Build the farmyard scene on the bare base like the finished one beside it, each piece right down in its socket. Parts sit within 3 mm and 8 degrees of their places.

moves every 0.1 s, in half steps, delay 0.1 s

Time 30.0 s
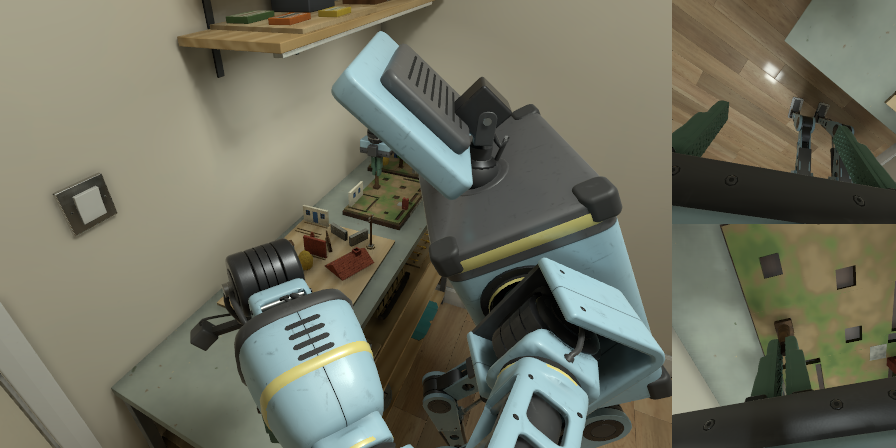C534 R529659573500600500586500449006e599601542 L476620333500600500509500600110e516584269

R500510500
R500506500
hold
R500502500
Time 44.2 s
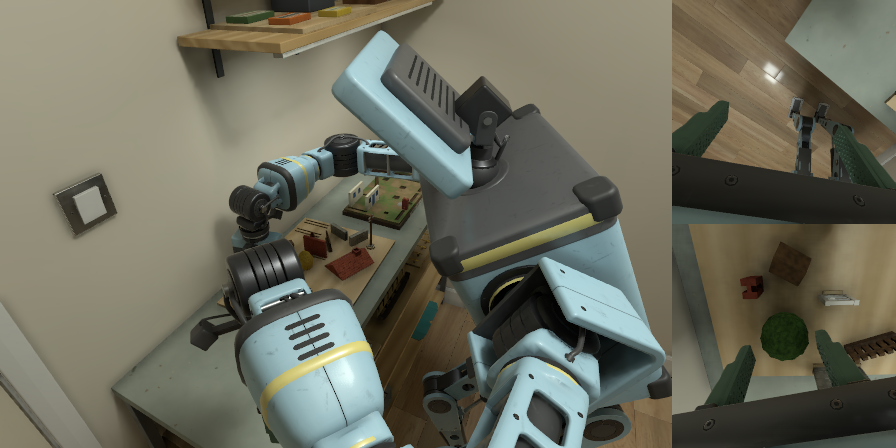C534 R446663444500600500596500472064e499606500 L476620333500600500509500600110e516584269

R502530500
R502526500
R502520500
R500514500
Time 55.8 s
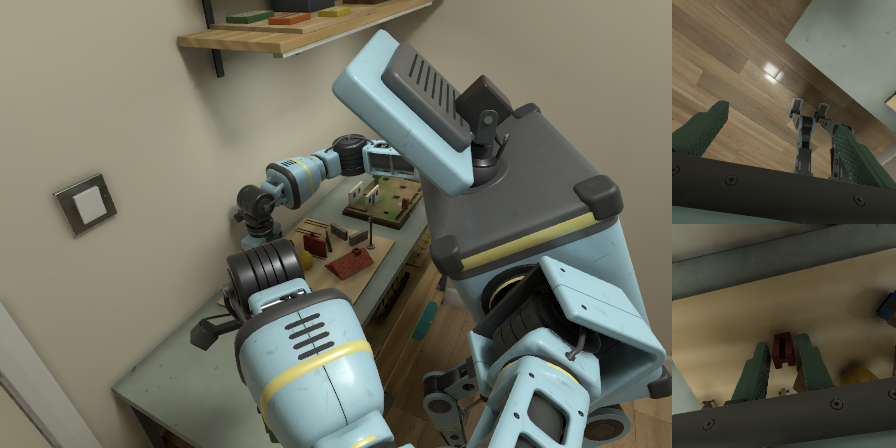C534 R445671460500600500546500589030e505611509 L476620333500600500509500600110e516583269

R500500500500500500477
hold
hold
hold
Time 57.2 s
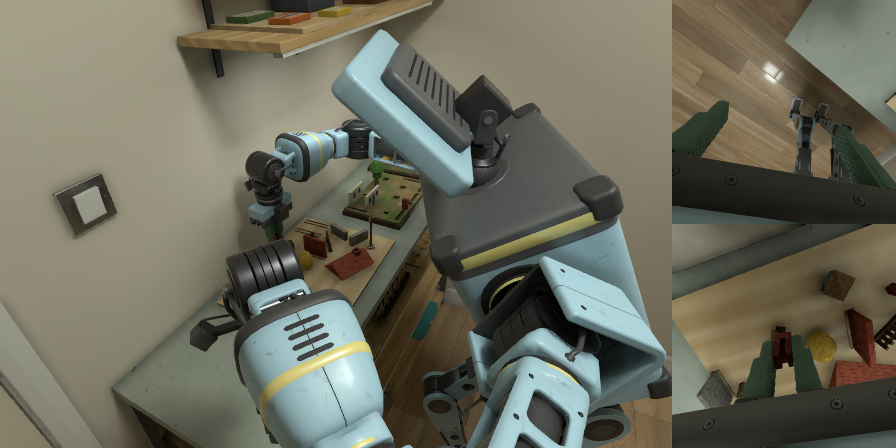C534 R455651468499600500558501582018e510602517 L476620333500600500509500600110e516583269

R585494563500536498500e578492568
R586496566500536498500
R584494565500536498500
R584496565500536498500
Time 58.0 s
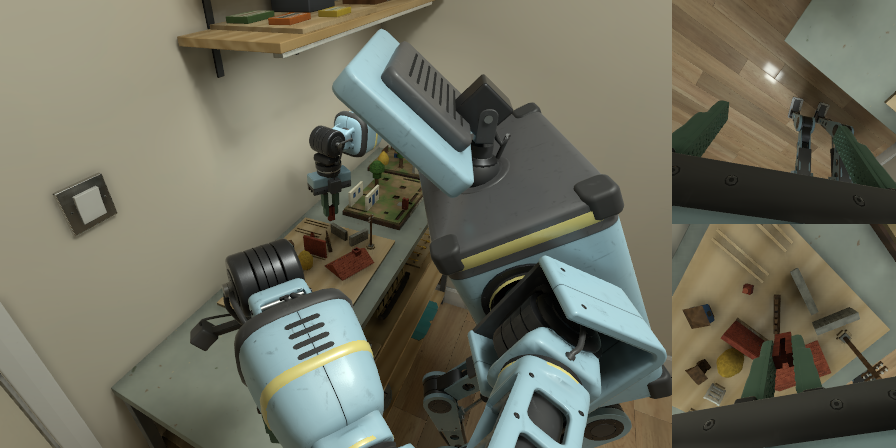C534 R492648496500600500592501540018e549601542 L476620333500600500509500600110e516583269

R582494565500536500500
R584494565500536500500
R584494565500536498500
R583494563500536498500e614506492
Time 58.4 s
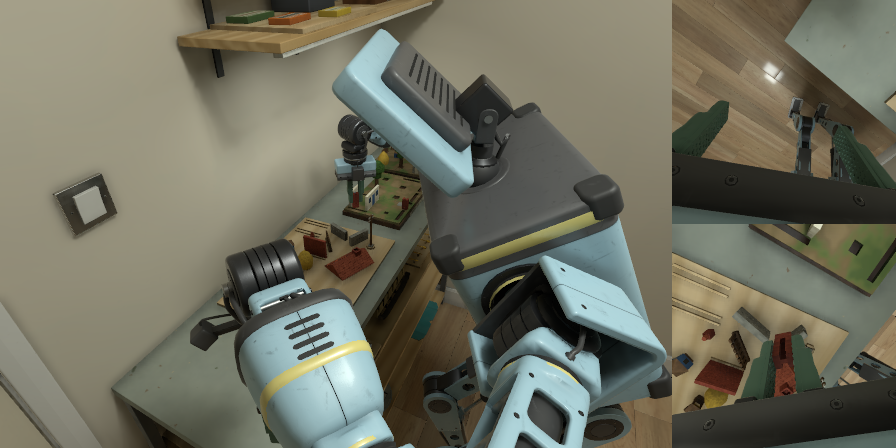C534 R510647510500600500599501513018e574601546 L476620333500600500509500600110e516583269

R583494563500534500500e613510480
R584494565500536500500e615510472
R584494565500536498500e606504465
R582494565500536498500e595506460
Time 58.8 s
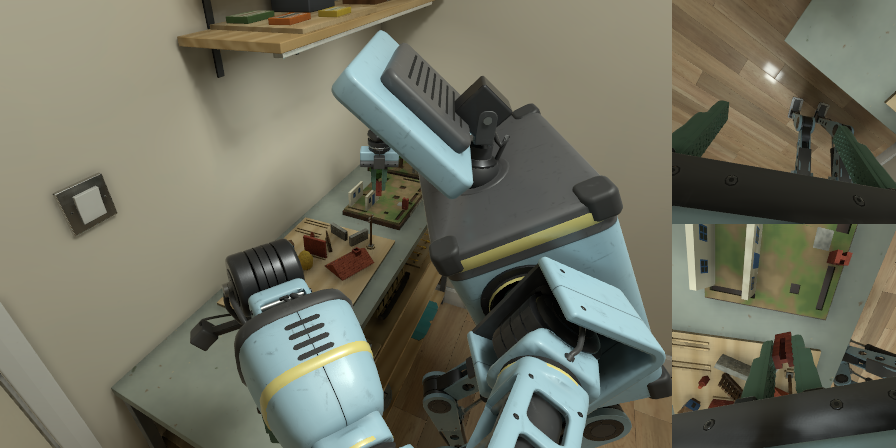C534 R528645524500600500599500486018e600602542 L476620333500600500509500600110e516584269

R582494565500536500500e588506455
R581498562500534500500e583492451
R572522556500530498500e570478454
R562548549502526499500e556486459
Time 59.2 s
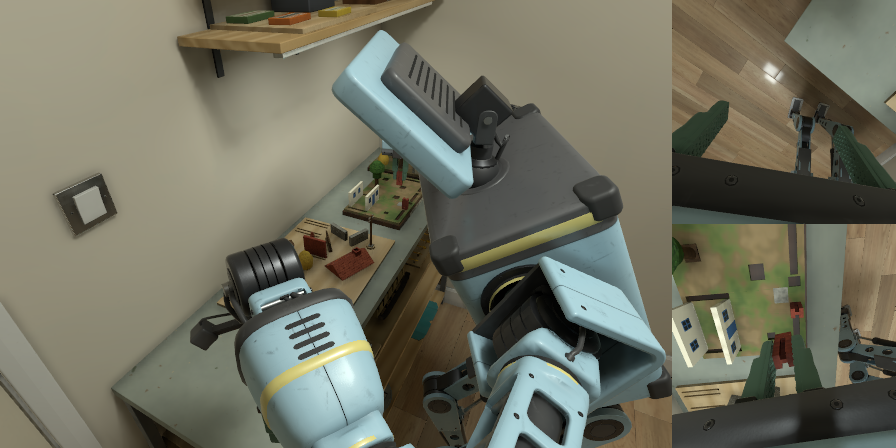C534 R546645537500600499592500460018e620602532 L476620333500600500509500600110e516583269

R543570534502518500500e537502470
R526582519500510500500e519508484
R513572507500504500500e508508494
R503552503e500504500
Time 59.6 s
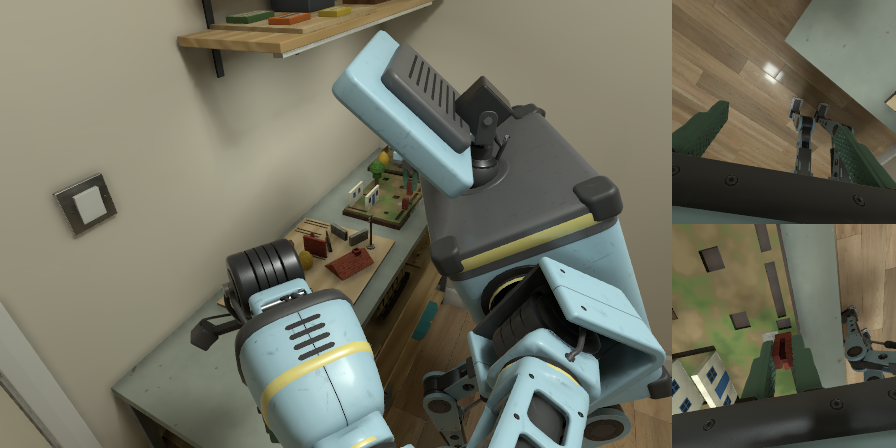C534 R554661544500600499586499450018e628601525 L476620333500600500509500600110e516584269

R500526500e498502501
hold
hold
hold
R500502500
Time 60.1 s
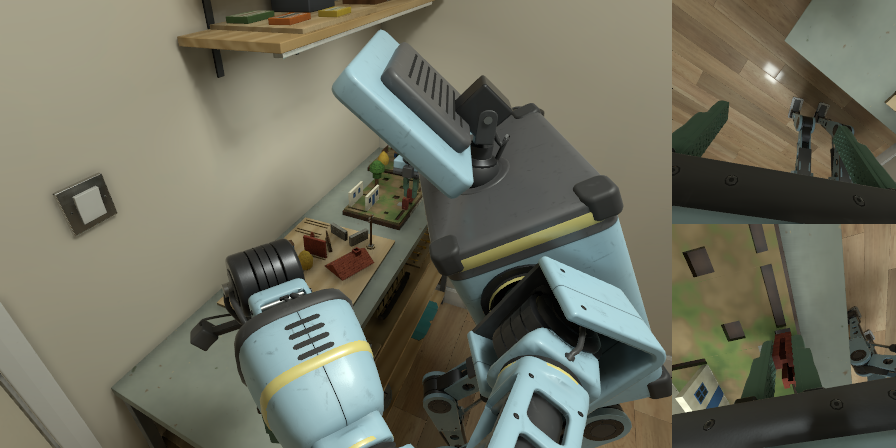C534 R555666544500600500586500450018e629602525 L476620333500600500509500600110e516583269

R500506502
R500508502
R500508500
R502508500
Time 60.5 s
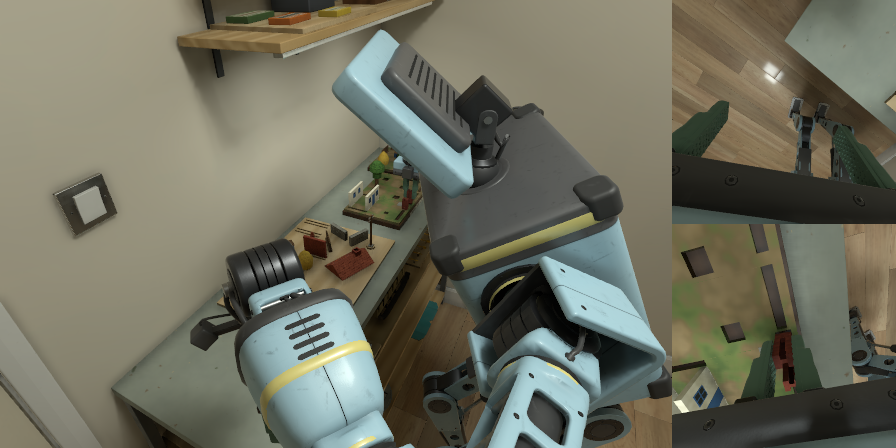C534 R554667544500600500586500450018e628602525 L476620333500600500509500600110e516583269

R502510500
R500512500
R500510500
R500506500
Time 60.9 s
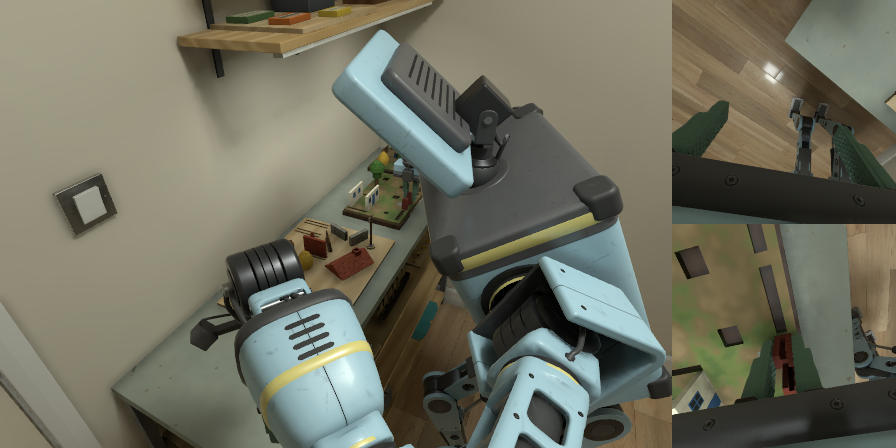C534 R555669544500600500586500450018e628602525 L476620333500600500509500600110e516583269

hold
hold
R500500500500500500510
R500500500500500500509
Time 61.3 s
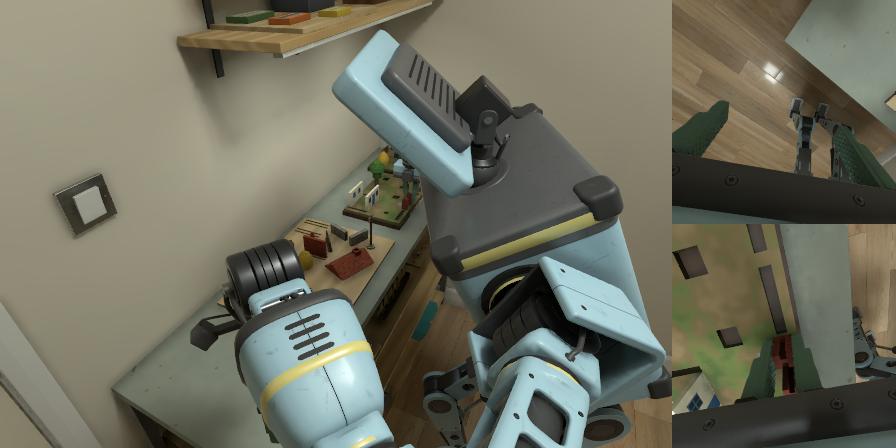C534 R555669544500600500586500450018e628602526 L476620333500600500509500600110e516583269

hold
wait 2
R500496500
R500488500
R500474500e500502498
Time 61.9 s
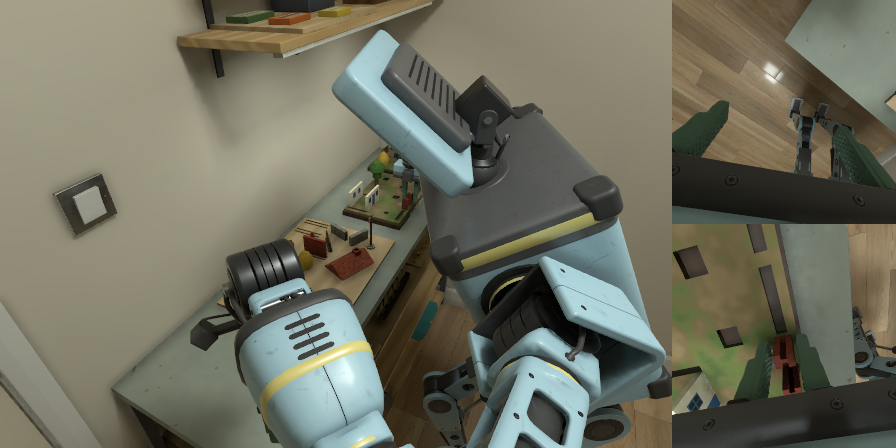C534 R555669544500600500586500450027e628602526 L476620333500600500509500600110e516583269

R499460498e500502498
R492446492e498496501
R480438480500500500504e492494508
R457448460e469496525
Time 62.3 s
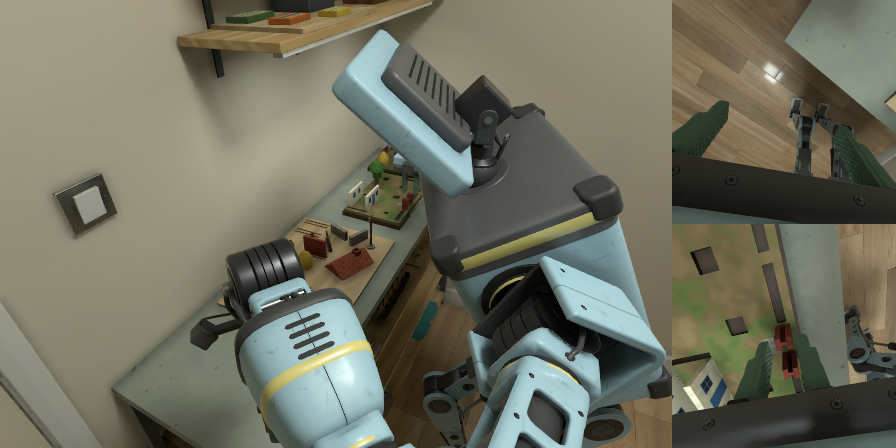C534 R554661543500600500586500449027e629601525 L476620333500600500509500600110e516583269

R435464440500498500504e446496540
R426476427e434498547
R427478423500498500503e422500548
R429478424500498500500e416498546
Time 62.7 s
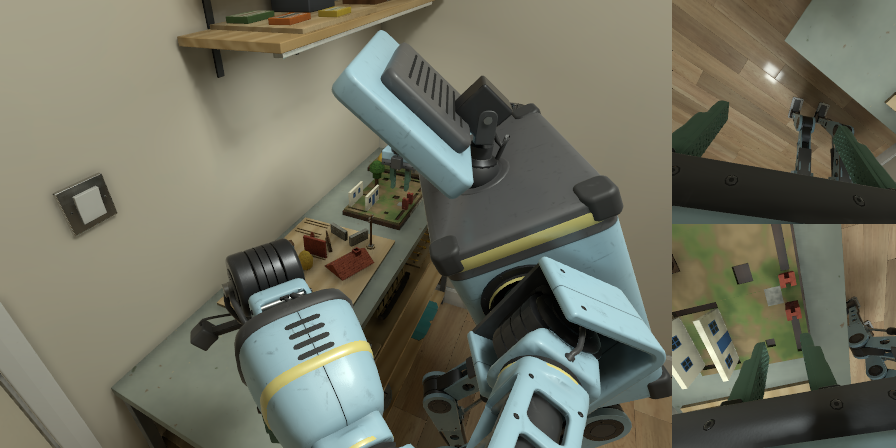C534 R542652532500600500587500450034e619601533 L476620333500600500509500600110e516583269

R432480420498498500503e404498543
R432480418498498500500e399500540
R435478417500498502503
R439480418500498500500
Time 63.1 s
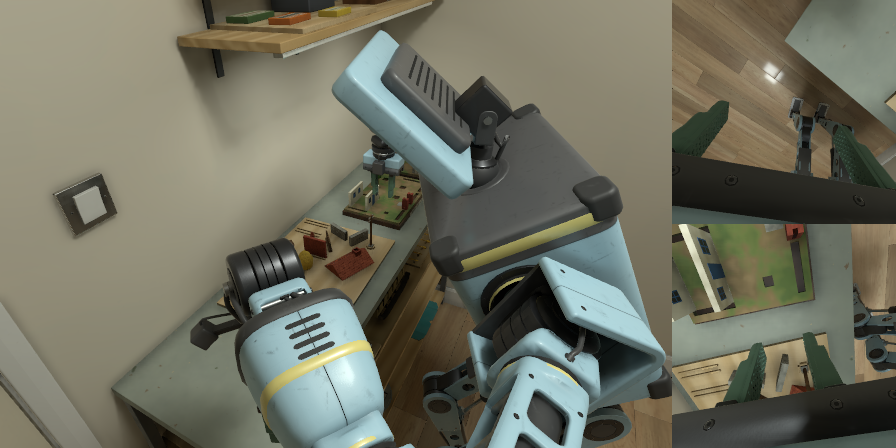C534 R527647514500600500588500452040e598600542 L476620333500600500509500600110e516584269

R440478414500498500503
R442482411500498500500
R449488410e375496497
R453504409500498500500e378494485
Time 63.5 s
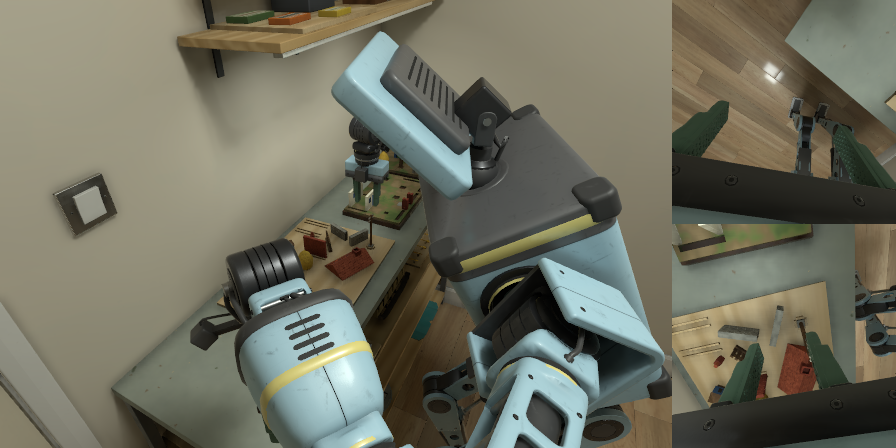C534 R514643496500600501588500453046e571601546 L476620333500600500509500600110e516584269

R456520408e382498476
R460534407498498500500
R463538410498496501500
R466540409
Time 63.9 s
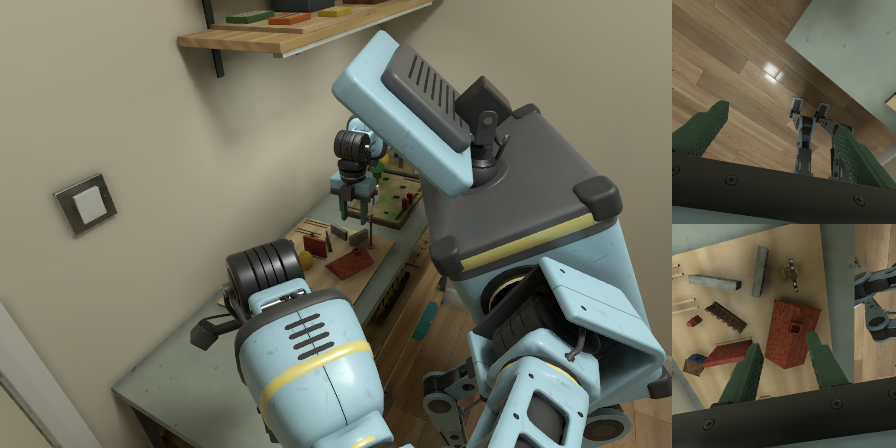C534 R504646476500600500589500454046e544601540 L476620333500600500509500600110e516583269

R466540409500498500500
R468540407500498500500e404518432
R471540406e413516430
R470538408500498502500
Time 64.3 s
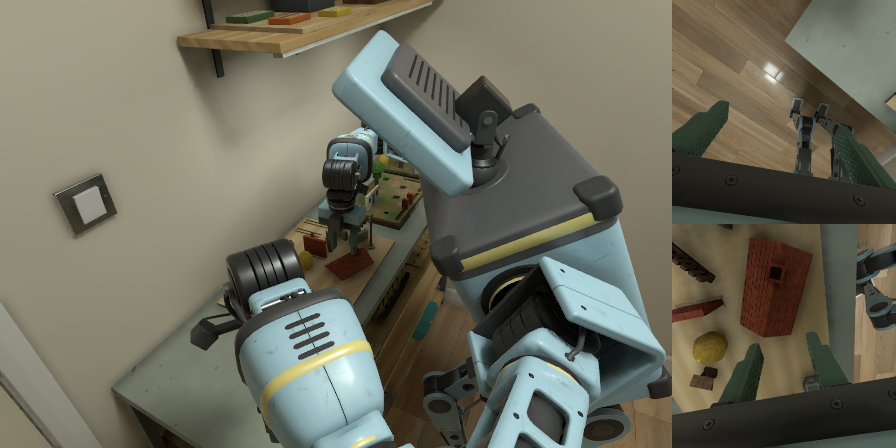C534 R497655456501600501590500456046e522605528 L476620333500600500509500600110e516583269

R472538408
R474536411500498502500
R476538417
R483534438498498500500
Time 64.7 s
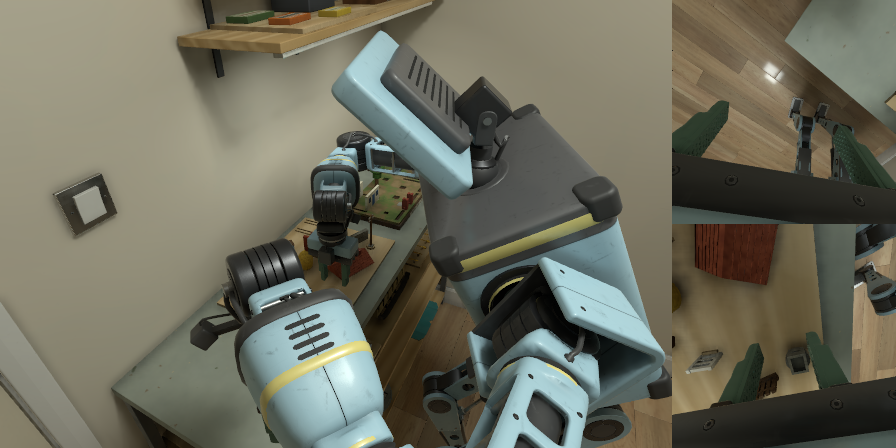C534 R490664436500600501590500457046e506611511 L476620333500600500509500600110e516584269

R491528465
R495516486
R499506496
hold
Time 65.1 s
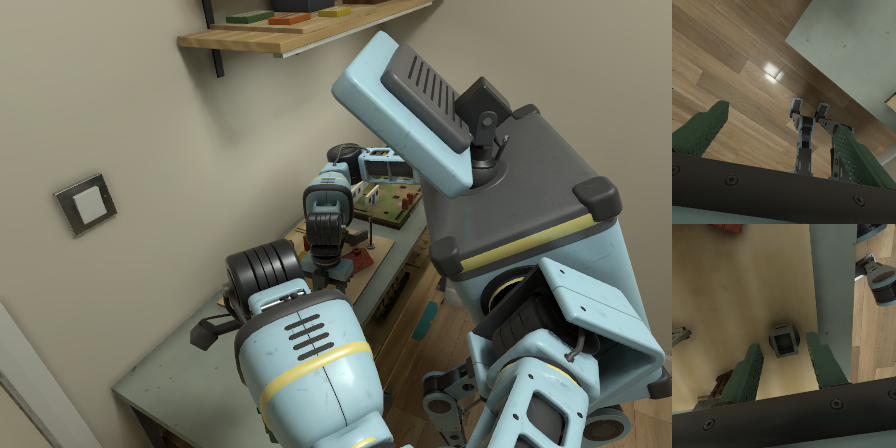C534 R488669426501600500591500458046e501615502 L476620333500600500509500600110e516584269

hold
R501514502
R503526505
R501522504
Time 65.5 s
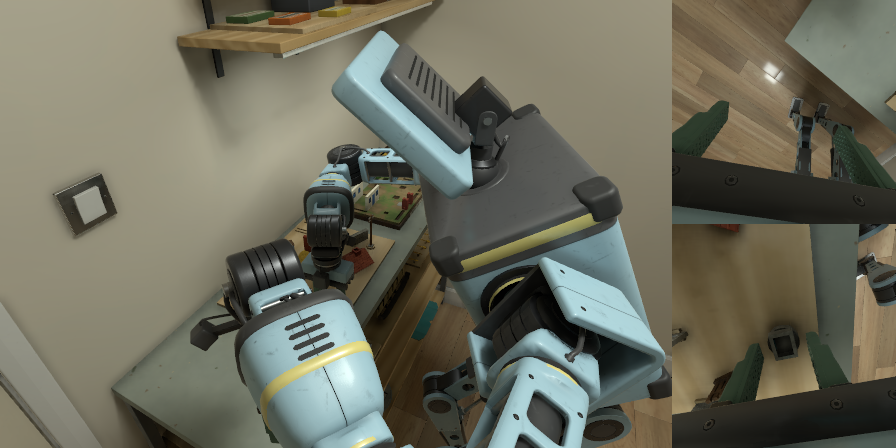C534 R488672426501600500591499458046e501615502 L476620333500600500509500600110e516584269

R500510502
hold
hold
R500500500500500500473
hold
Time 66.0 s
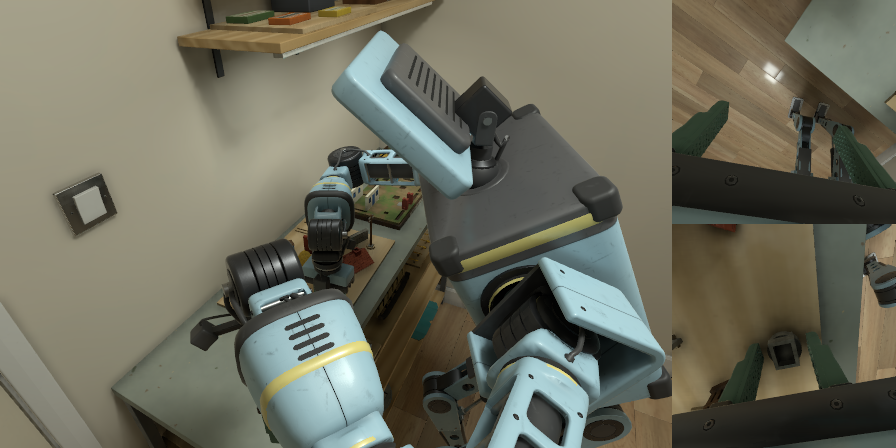C534 R488674427500600500591500458046e502617502 L476620333500600500509500600110e516584269

hold
hold
hold
hold
R501476504
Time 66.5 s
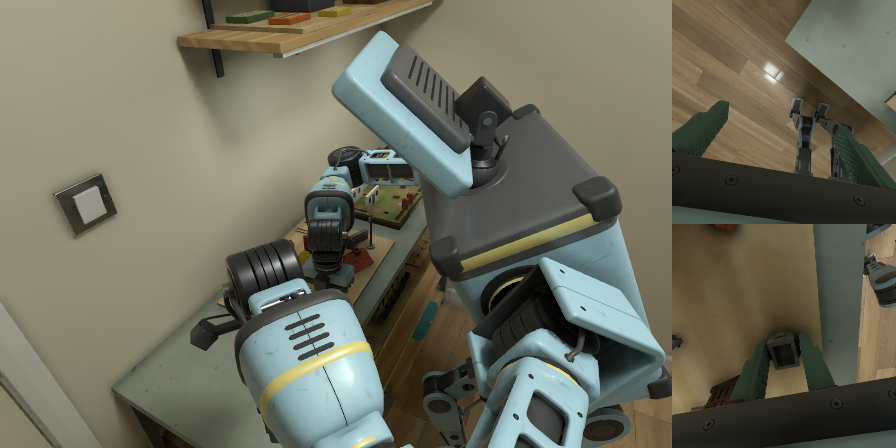C534 R488674427500600500591500458032e502617502 L476620333500600500509500600110e516584269

R505454514e503468513
R515448545
R525454579500502500500
R531456597
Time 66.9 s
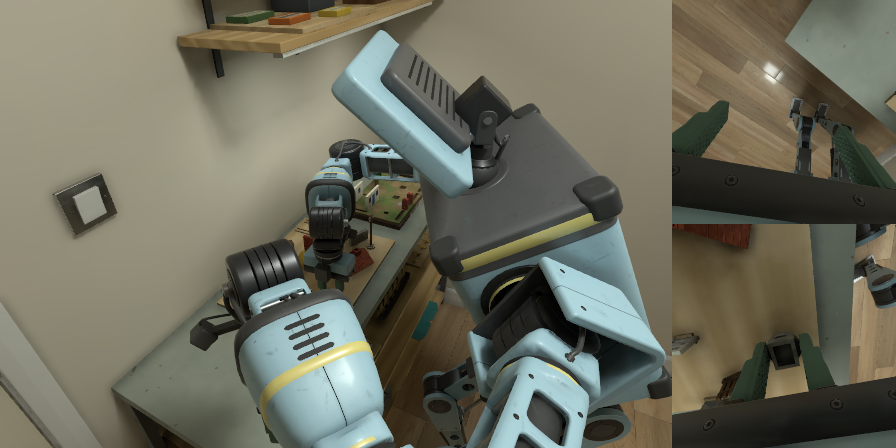C534 R489666431500600500591500458032e504612507 L476620333500600500509500600110e516583269

R532456599500502498500
R531458595500502498500
R533458595
R535458596500504498500e594470568
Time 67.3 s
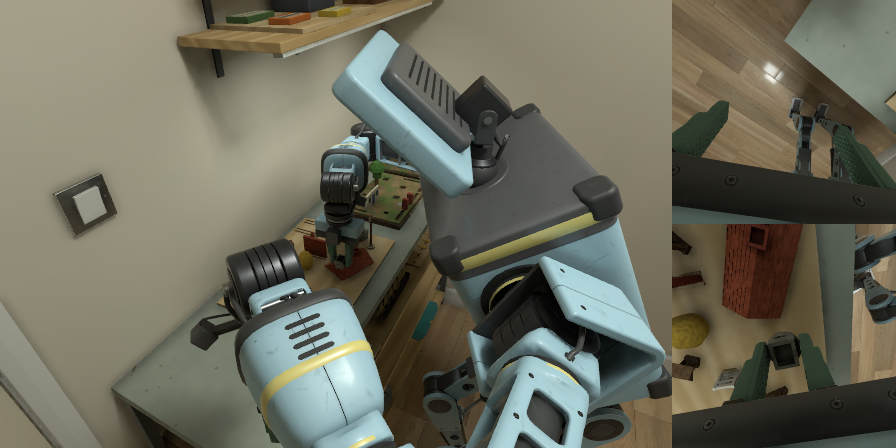C534 R496657452500600499590500456032e519607526 L476620333500600500509500600110e516584269

R535458596e600472559
R535458596500502500500e610480553
R535458596e616484546
R537466596502502500500
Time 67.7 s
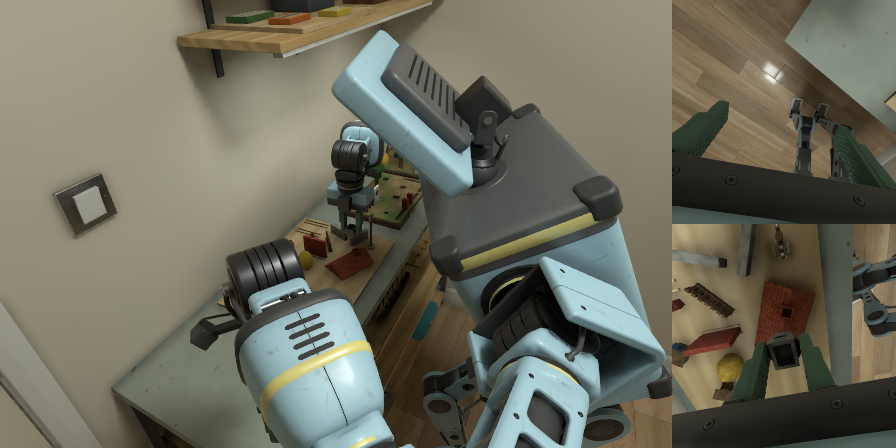C534 R504647473500600499589500455032e543601540 L476620333500600500509500600110e516583269

R541474597
R543492598500502498500
R545508598500504498500
R545524596
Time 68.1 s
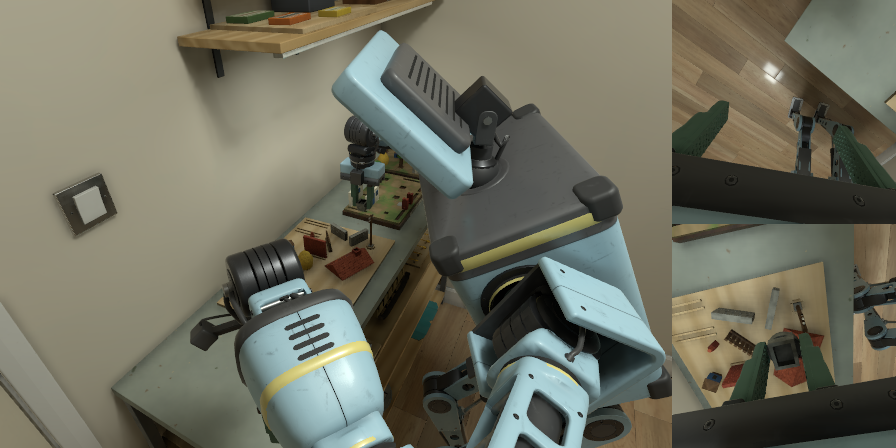C534 R513642495500600500589500454032e569600546 L476620333500600500509500600110e516584269

R546536594
R545542590500502500500e604500481
R545544590e595500477
R546544593502502500500e583500474
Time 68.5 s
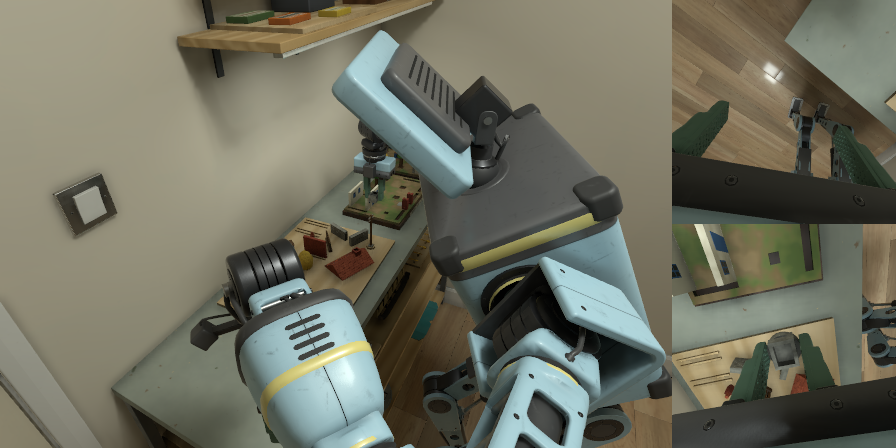C534 R523649515500600499588499452032e594600543 L476620333500600500509500600110e516584269

R549542591502502500500e571500473
R549542589
R550542587502502500500
R548542587
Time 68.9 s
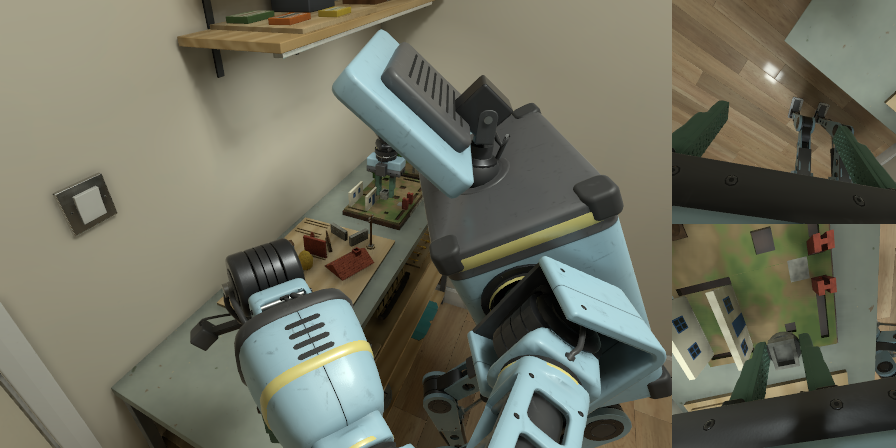C534 R534659535500600500587500451032e610600537 L476620333500600500509500600110e516583269

R545538582500502500500e524502486
R537530563e517506490
R526522544e512502493
R513510522
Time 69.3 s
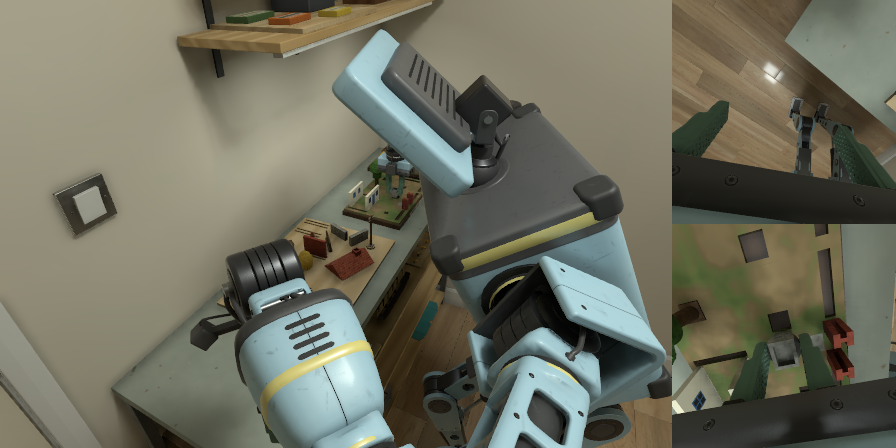C534 R543667552500600499586500449032e617599534 L476620333500600500509500600110e516583269

R502502507
hold
hold
R500504498
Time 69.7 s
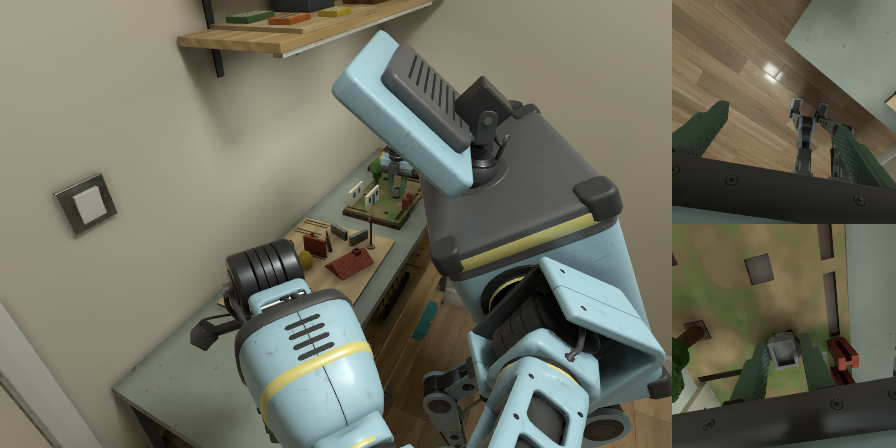C534 R545668555500600500586500450032e617599533 L476620333500600500509500600110e516584269

R500506498
R498506500
R498508500
R500510500
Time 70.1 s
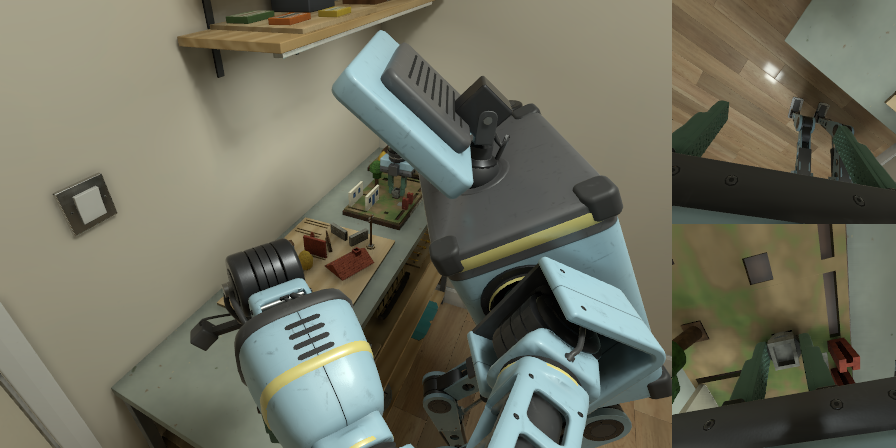C534 R545669555500600500586500450032e617599534 L476620333500600500509500600110e516584269

R500510500
R500510500
R500510500
R500506500
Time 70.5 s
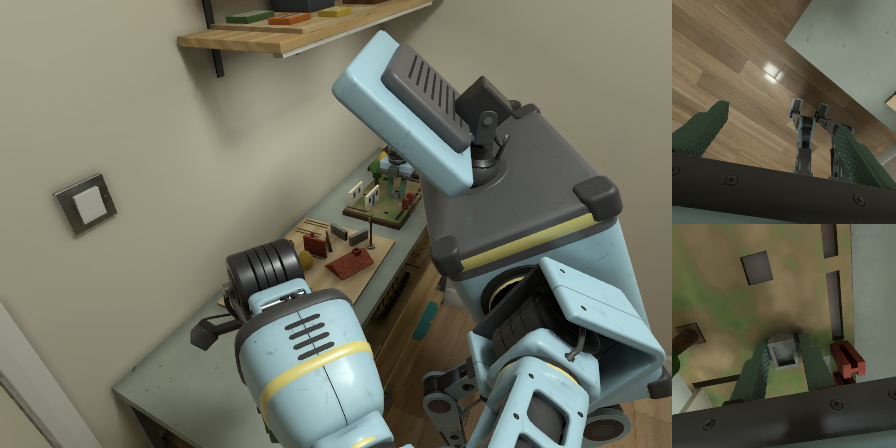C534 R545671555500600500586500449032e617599534 L476620333500600500509500600110e516584269

hold
hold
R500502500500500500510
R500502500500500500509
hold
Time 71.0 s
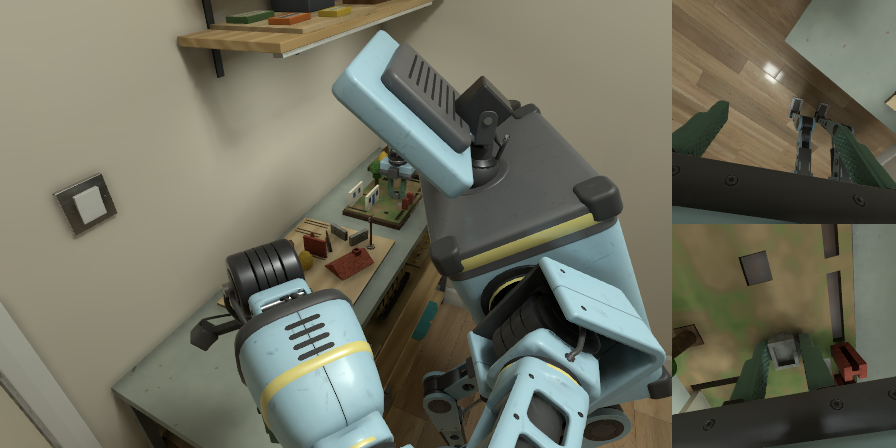C534 R545672555500600500586500449032e616599534 L476620333500600500509500600110e516584269

hold
R500496500
R500492500
R500480500
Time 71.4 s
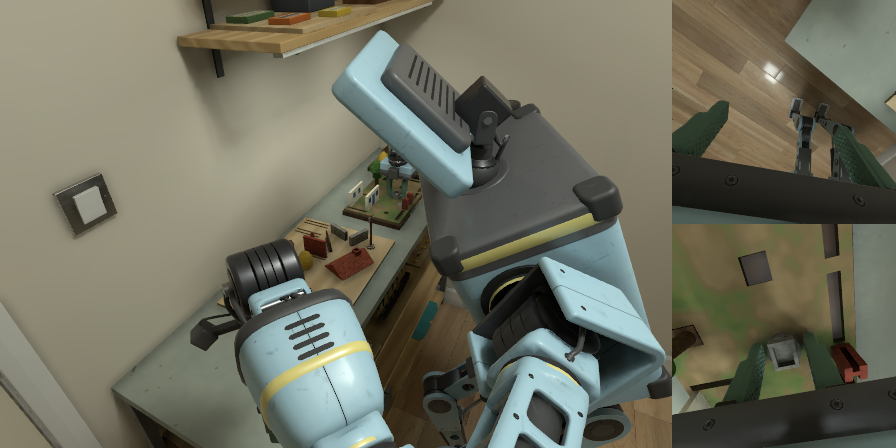C534 R545672555500600500586500449041e616599534 L476620333500600500509500600110e516584269

R500468500
R493448494e502502499
R486426484500502500500e500502500
R473418470500504500500e488500507
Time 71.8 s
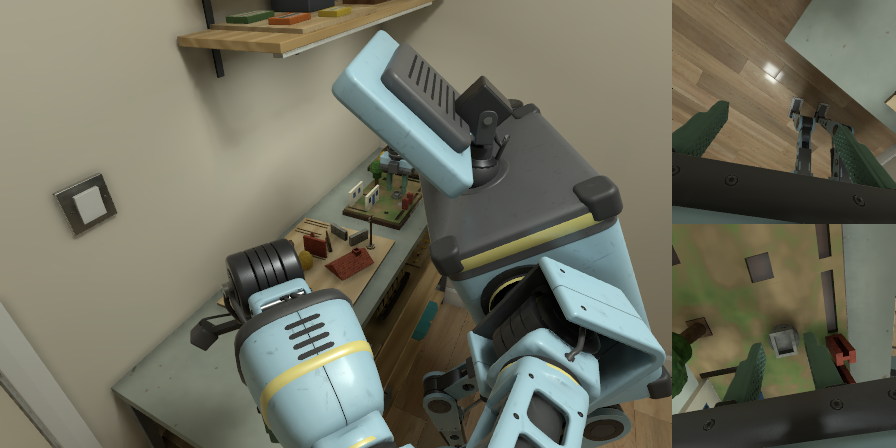C534 R544665555500600500586500450041e617599533 L476620333500600500509500600110e516583269

R458426454500506500500
R443450442500508500500
R434482429499510498500
R429502424498510500503
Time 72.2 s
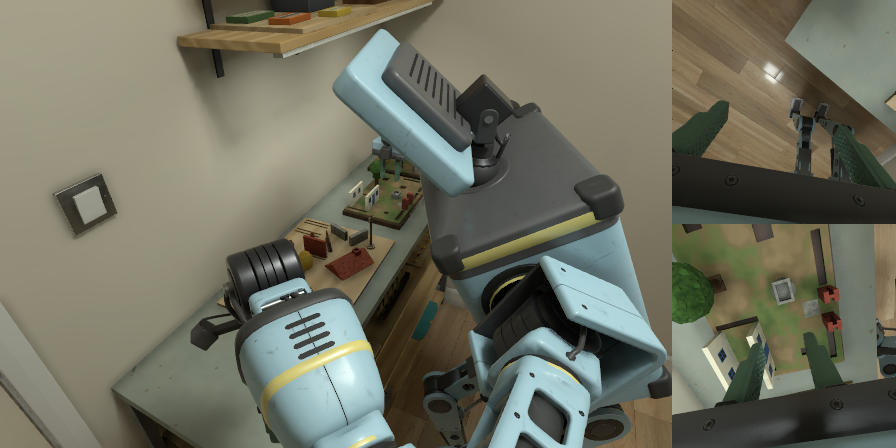C534 R536650545499600500584501446041e612598536 L476620333500600500509500600110e516583269

R427508423500510500500e424510530
R427508423500510500500
R427508421500510500500
R429508424500510500500
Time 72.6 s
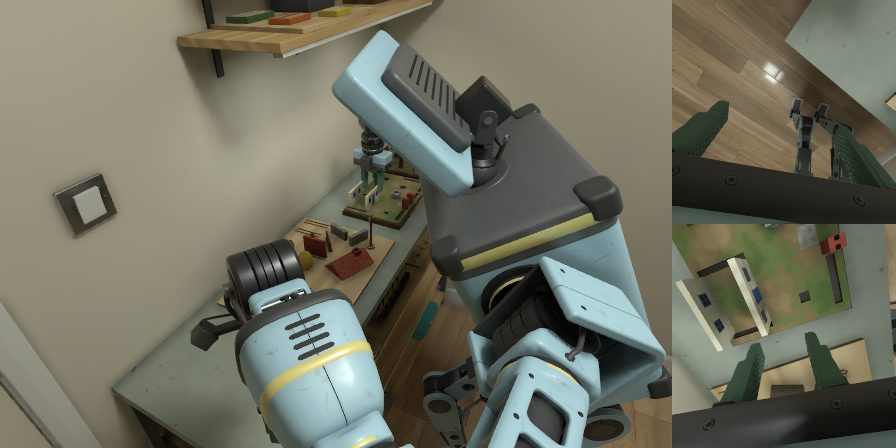C534 R520651529500600500580500440044e595600543 L476620333500600500509500600110e516584269

R427508421500510502500
R427506423500512502500
R427506423500512500500
R429508424500510500500
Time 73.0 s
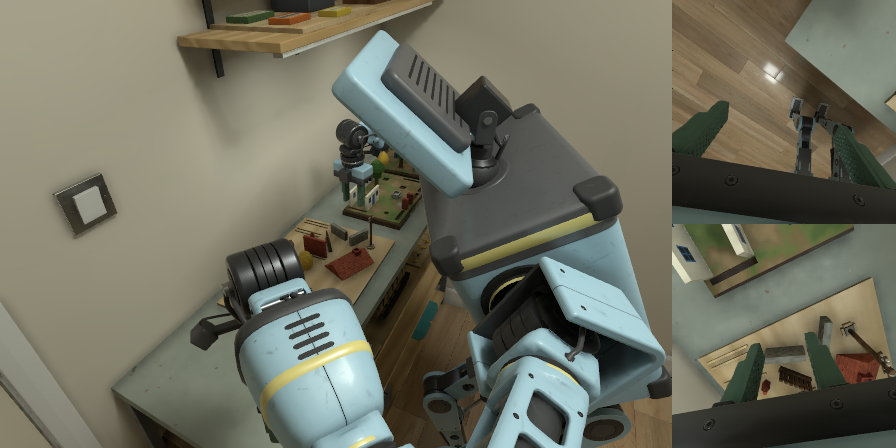C534 R504652512500600500574500433044e573602546 L476620333500600500509500600110e516584269

R429508424500510500500e395508483
R427506421500510502500e395504475
R427506423500510502500
R429508424500510500500
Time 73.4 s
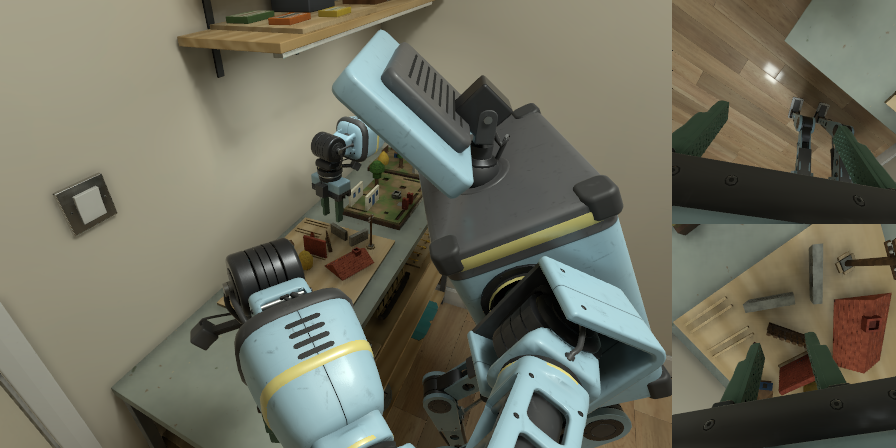C534 R488654495500600500569500428044e548604542 L476620333500600500509500600110e516584269

R427506423500510500500
R427506423500510502500
R427508423500510502500
R432516427500510500500
